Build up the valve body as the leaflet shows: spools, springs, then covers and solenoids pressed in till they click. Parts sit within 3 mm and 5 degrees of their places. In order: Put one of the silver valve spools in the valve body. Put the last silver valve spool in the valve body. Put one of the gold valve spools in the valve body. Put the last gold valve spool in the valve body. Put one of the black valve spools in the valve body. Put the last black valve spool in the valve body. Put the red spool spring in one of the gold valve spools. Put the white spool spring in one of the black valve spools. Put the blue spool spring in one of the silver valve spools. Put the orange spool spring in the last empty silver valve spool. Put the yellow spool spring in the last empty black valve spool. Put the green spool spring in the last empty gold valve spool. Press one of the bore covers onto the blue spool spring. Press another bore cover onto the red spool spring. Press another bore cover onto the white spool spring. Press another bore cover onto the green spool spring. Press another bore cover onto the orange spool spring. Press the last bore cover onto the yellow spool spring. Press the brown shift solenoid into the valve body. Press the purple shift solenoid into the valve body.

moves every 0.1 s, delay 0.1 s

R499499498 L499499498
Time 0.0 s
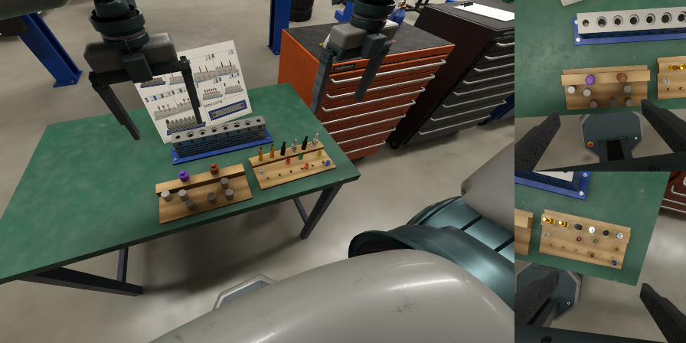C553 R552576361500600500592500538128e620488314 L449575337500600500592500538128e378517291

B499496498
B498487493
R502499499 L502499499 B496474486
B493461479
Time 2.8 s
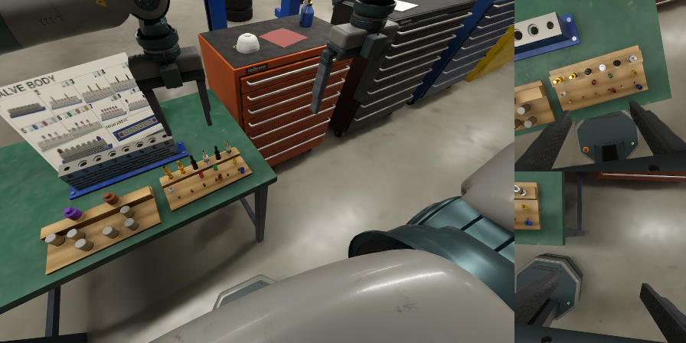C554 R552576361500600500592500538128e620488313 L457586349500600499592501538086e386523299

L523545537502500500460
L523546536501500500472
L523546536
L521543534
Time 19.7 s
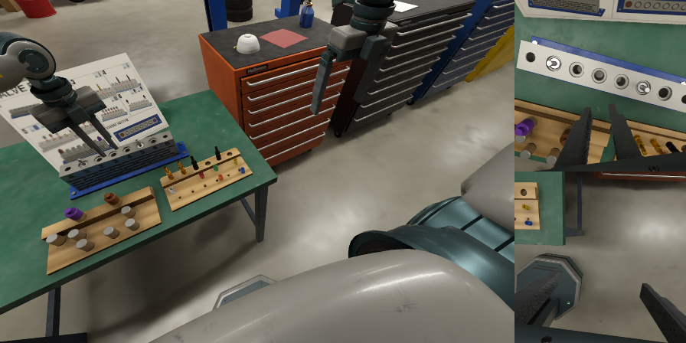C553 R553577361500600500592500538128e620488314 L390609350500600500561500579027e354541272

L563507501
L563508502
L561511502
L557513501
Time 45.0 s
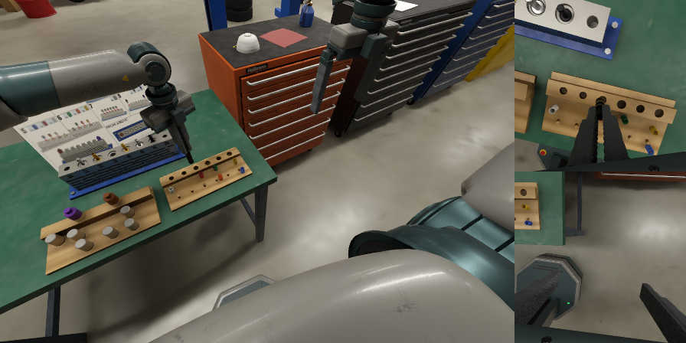C554 R552576361500600500592500538128e620488313 L441614357500600500561500579009e380543299

L449461500
L443468500
L439474500
L437480500
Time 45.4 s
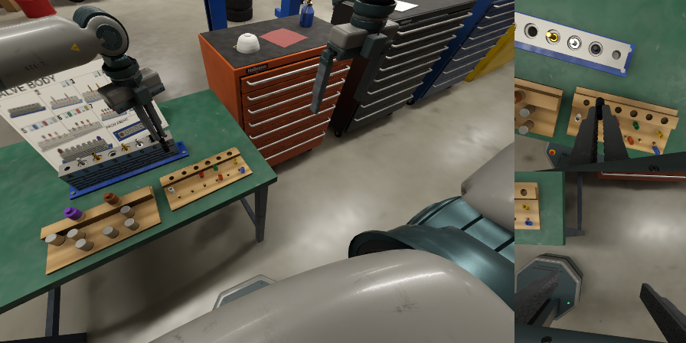C554 R552576361500600500592500538128e620488313 L423600358500600500561500579009e372536292

L435485500
L435490500
L434496500e483499481
L435502500
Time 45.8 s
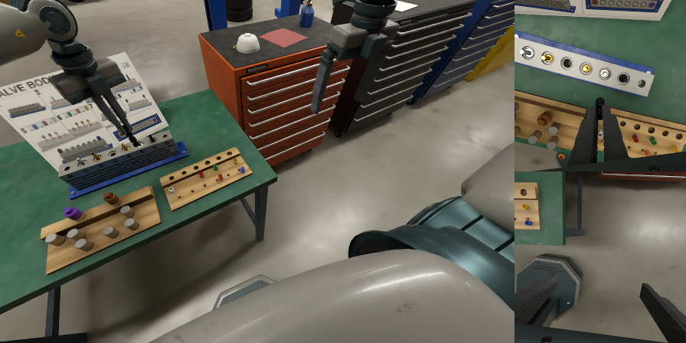C553 R553576361500600500592500538128e620488313 L404596359501600500561500579009e364534283

L440510500
L449517500
L465521499
L479520499
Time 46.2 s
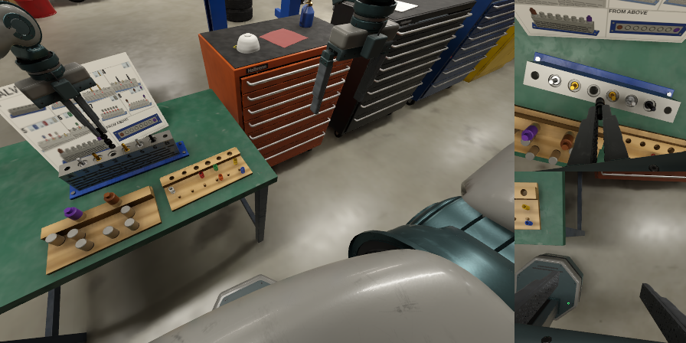C553 R553576361500600500592500538128e621488313 L381600359501600499561500579009e359536278

L491513499
L497506499
hold
hold
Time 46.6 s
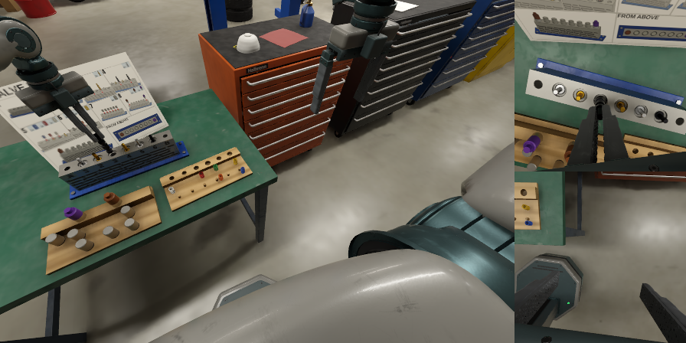C554 R553576361500600500592500538128e621488313 L377604359500600500561500579009e357539276

L501504499
L501509499
L501515499
L500519499
L500525499
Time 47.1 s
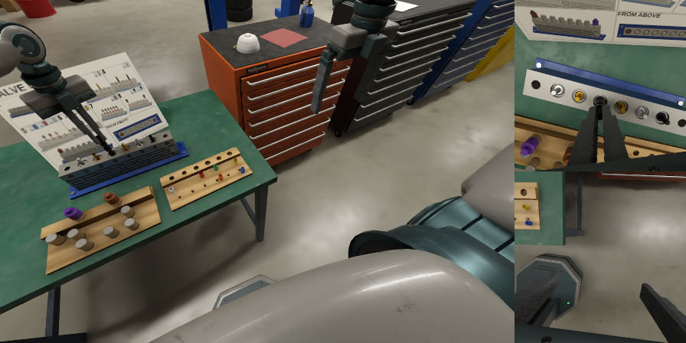C553 R553576361500600500592500538128e620488313 L377607359500600499561500579009e357541276

L500530498
L500528498
L500522499501500500518
L500512499
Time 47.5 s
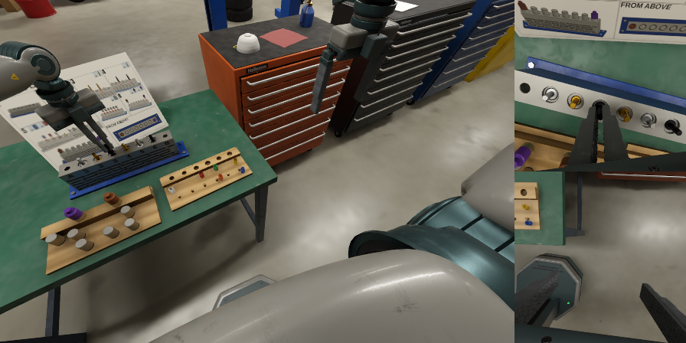C553 R553576361500600500592500538128e620488313 L377616359500600499561501579009e357546277

hold
hold
hold
hold
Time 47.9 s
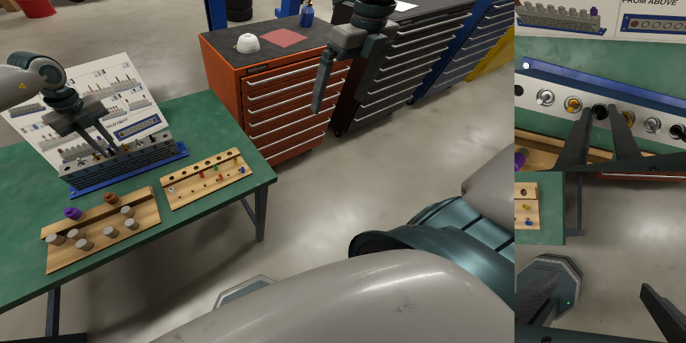C553 R553576361500600500592500538128e621488313 L377621359500600500561500579027e357548276

L500489499
L502479499
L515470497
L530472495500501500500
L546484493500502500500
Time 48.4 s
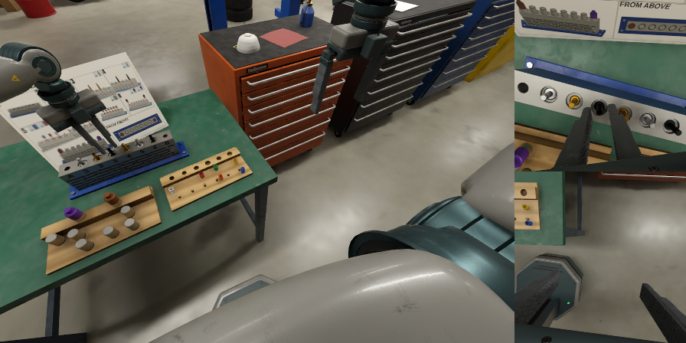C554 R553576361500600500592500538128e621488313 L379615359500600500561500579027e357545276

L555500492e511497514
L559512491499502500500e513502516
L560518491499502500500
L560521491500502499500
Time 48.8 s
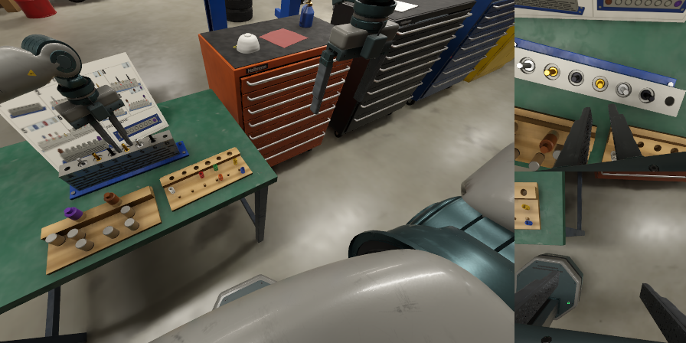C553 R553576361500600500592500538128e620488314 L396613357499600500563500578027e360543280

L559522491500502499500
L559522491500502499500
L559522491500502499500
L559522491500502499500
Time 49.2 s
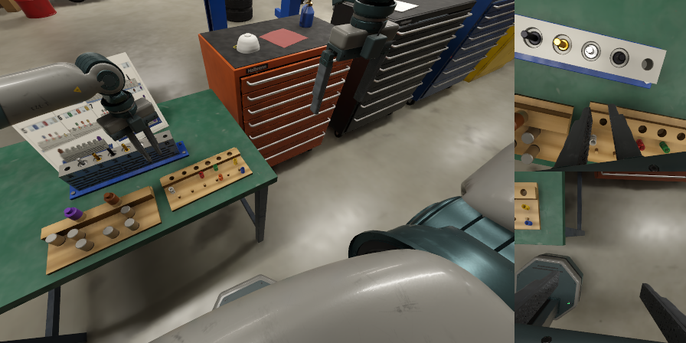C553 R553577361500600500592500538128e620488314 L418621354500600500565500576027e366547287

L558521491500502499500
L555518491500502500500
L550515492500502500500
L540509493e524506518
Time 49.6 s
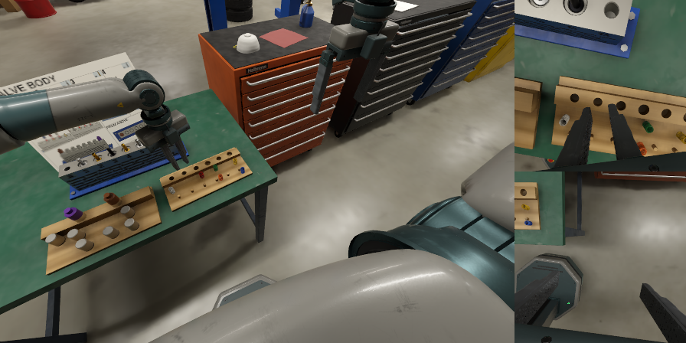C554 R553577361500600500592500538128e620488313 L438629351500600500566500575027e375551295

L530505494e518502513
L517501496
hold
L501499499
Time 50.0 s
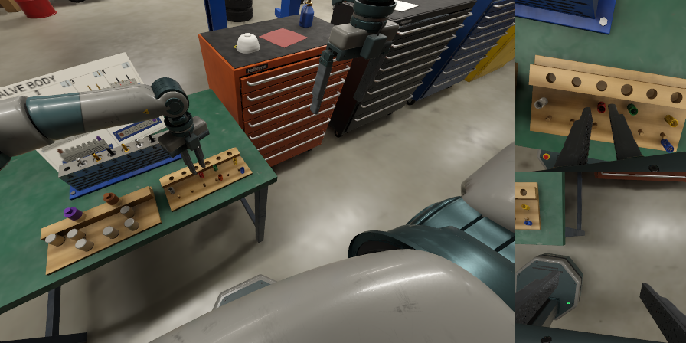C554 R552577361500600500592500538128e620488313 L450631350500600500567501574027e381552300

hold
hold
L499507499
L499516499
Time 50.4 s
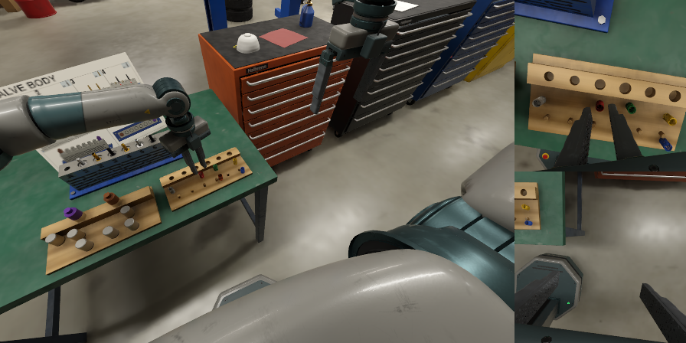C554 R552576361500600500592500538128e620488313 L450631350500600500567500574027e382552300

L499521498
L499519498
L499512499
hold
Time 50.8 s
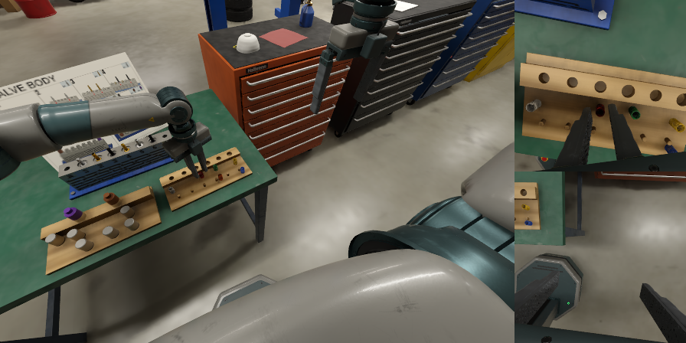C554 R552576361500600500592500538128e620488313 L450637349500600499567501574027e382556300

L500501499
L500499498501501500474
hold
L499499499500500500500
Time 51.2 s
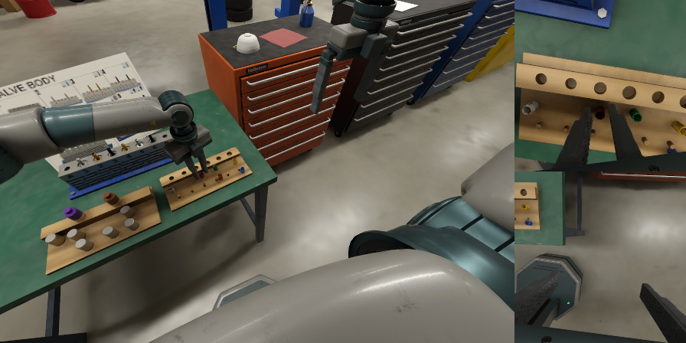C554 R552576361500600500592500538128e620488313 L450639350500600500567500574018e382557300

hold
hold
hold
L497489499
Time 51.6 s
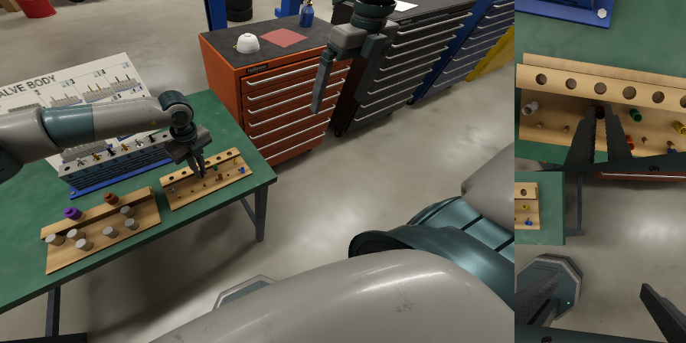C554 R552576361500600500592500538128e620488313 L450639350500600500567500574014e382557300

L491478499
L475469500
L458467500
L444469501
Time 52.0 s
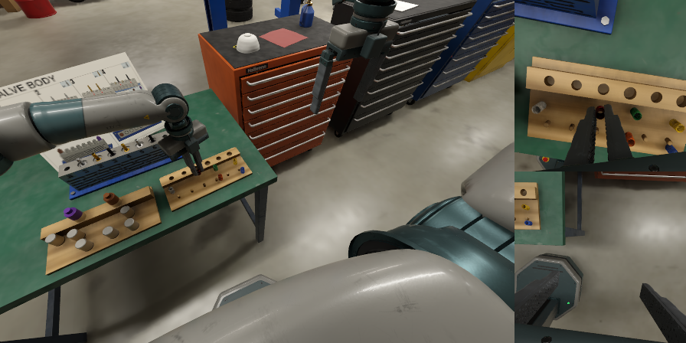C554 R552576361500600500592500538128e620488313 L447633350500600500567500574014e380554299

L439471501
L437473502
L436474502
L436476502
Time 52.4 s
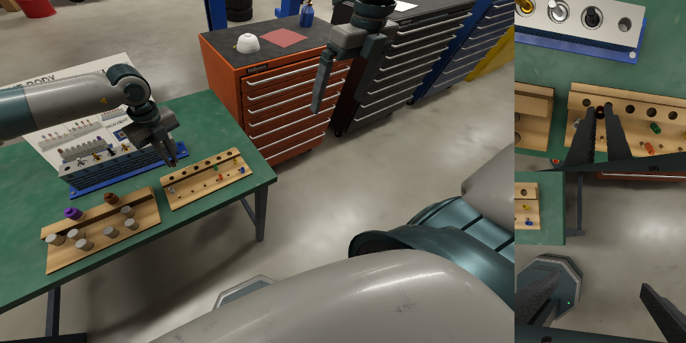C553 R552576361500600500592500538128e620488313 L427623351500600500567500574014e368548289

L435477502
L435478501e480487475
L434479502
L433481502
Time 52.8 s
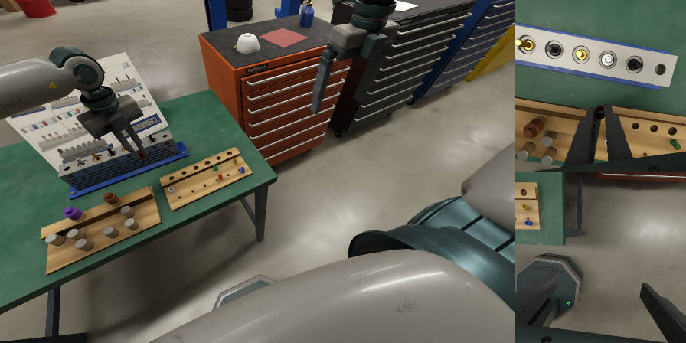C553 R553576361500600500592500538128e620488313 L407616352500600500567500574014e359544279

L434484502
L437488501
L442493501
L454500501
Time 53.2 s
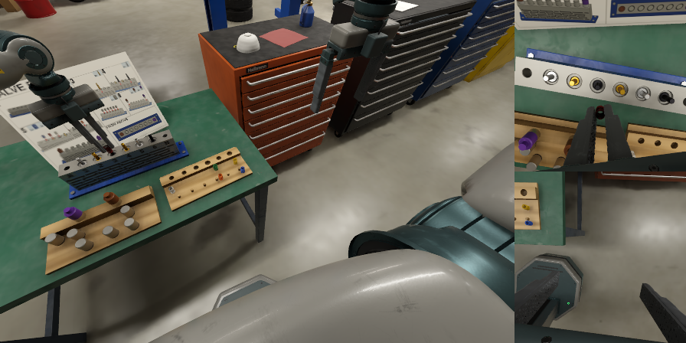C553 R553576361500600500592500538128e621488313 L381609353501600499567500574014e354541272

L468505500
L483505500
hold
hold
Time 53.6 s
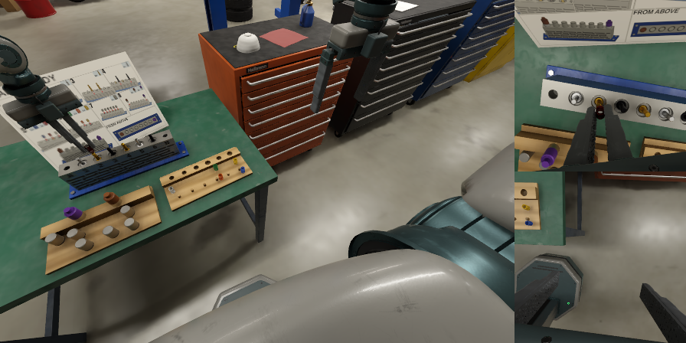C553 R553576361500600500592500538128e621488313 L368610354500600499567500574014e353542270

hold
L500499498
hold
L500502499
L501506499
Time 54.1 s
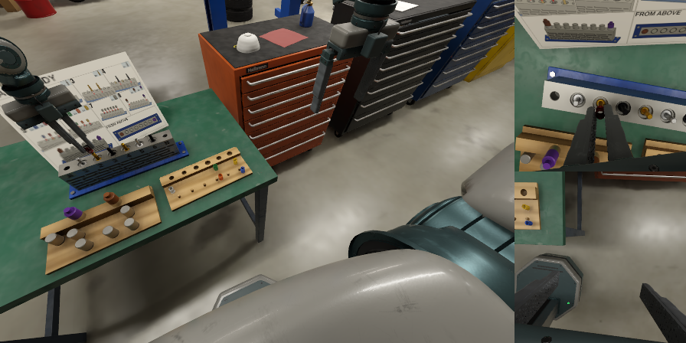C553 R553576361500600500592500538128e621488313 L368610354500600500567500574014e352542270

L501511499
L501516499
L500518499
L500517499
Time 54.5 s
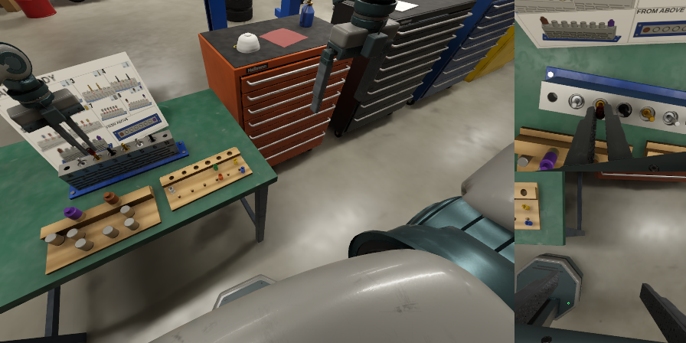C553 R553576361500600500592500538128e620488313 L368613354500600500567500574014e352544270

L500512498501500500513
L500506498
hold
hold
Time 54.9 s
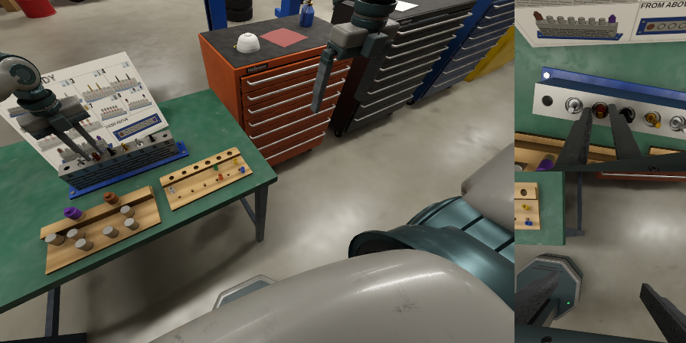C554 R553576361500600500592500538128e621488313 L368618354500600500567500574027e352547270

hold
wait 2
L500489499
L503480498
L517474494
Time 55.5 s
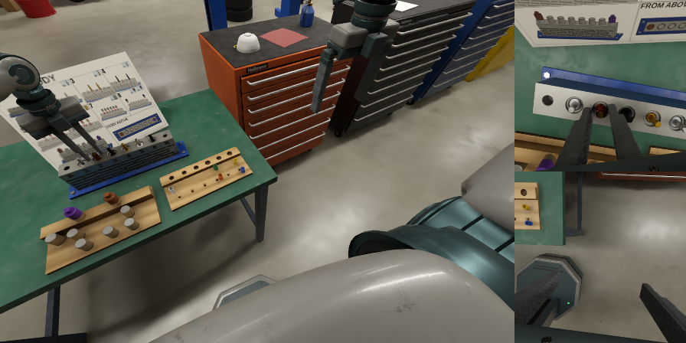C553 R553576361500600500592500538128e621488313 L368618354500600500567500574027e352547270

L533478488
L547492483e501492501
L554507481
L556518481
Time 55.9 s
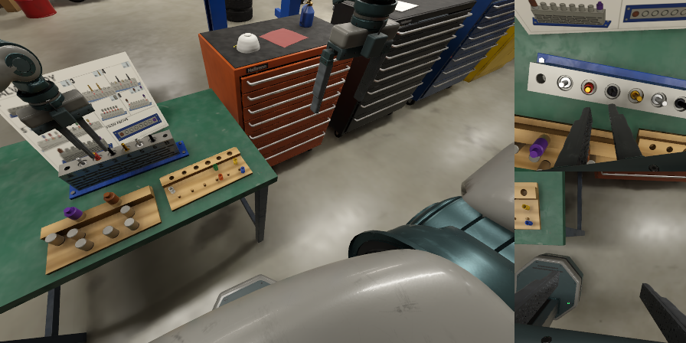C553 R553576361500600500592500538128e620488313 L379612350499600501567500574027e352543269

L556523480
L555525480
L555526480
L555526480
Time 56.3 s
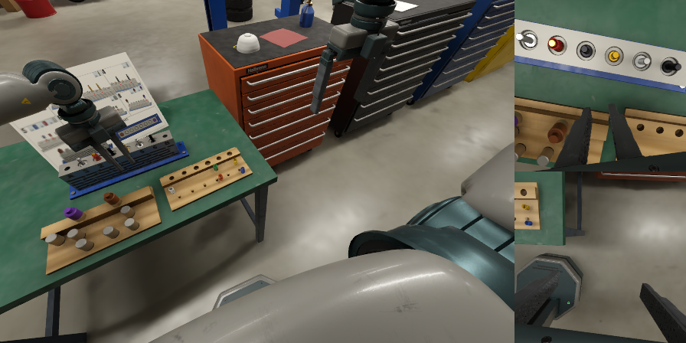C553 R553576361500600500592500538128e620488314 L399620343499600500567500574027e353545271

L556525481
L553522481
L548517483
L538511486e514507517
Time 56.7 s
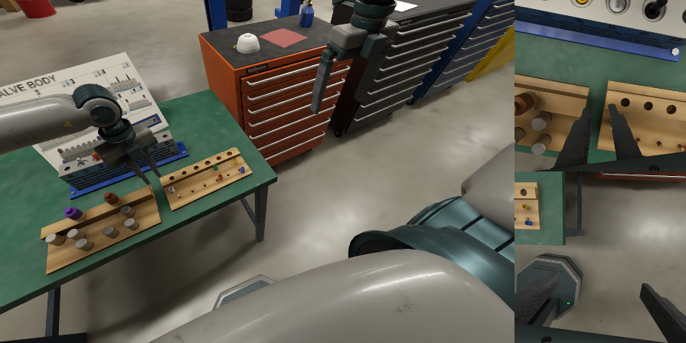C553 R553576361500600500592500538128e620488314 L416628338499600500567500574027e357551277

L528506489e511503513
L516502493
hold
hold
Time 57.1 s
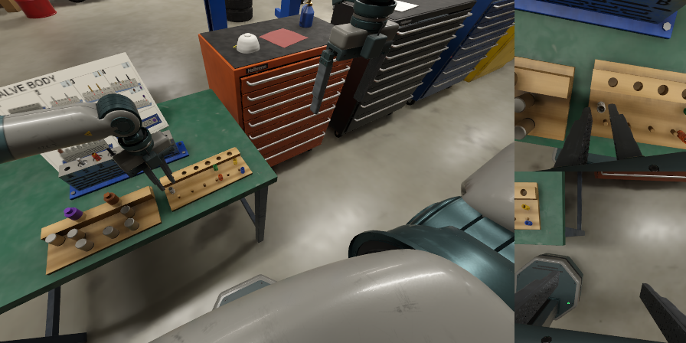C553 R553576361500600500592500538128e620488313 L427631334499600500567500574027e361552282

hold
L500508499
L501516499
L501521499
L501519499
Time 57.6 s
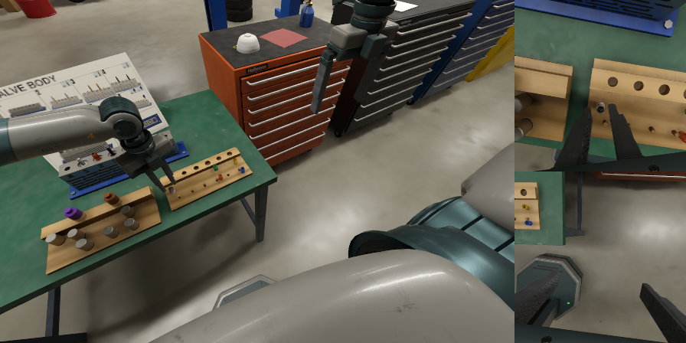C553 R553576361500600500592500538128e620488314 L428633334500600500567500574027e361554282

L500512499
hold
hold
L500499498500500500473
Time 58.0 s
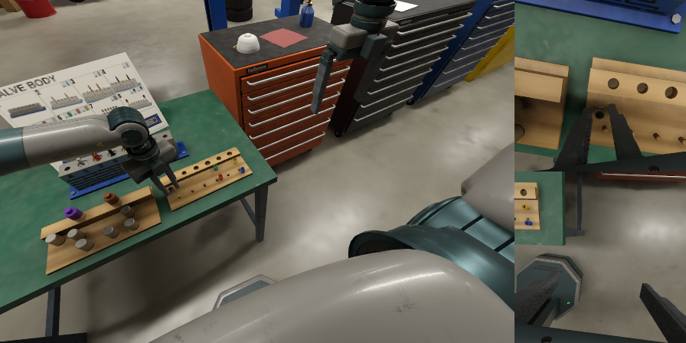C553 R553576361500600500592500538128e620488313 L428639334500600500567500574027e362557282

hold
hold
hold
hold
hold
